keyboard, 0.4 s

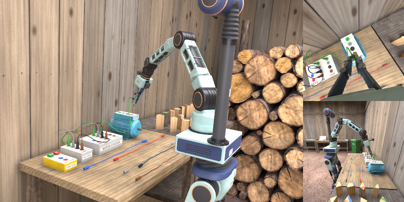R -81 387 1973, -31 91 29, 68 0 73, 13. Base. Camera 646, 1 19 98, 100 -6 0

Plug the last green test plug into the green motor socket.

> a61 f2 w47 i10 e2 j11 x6
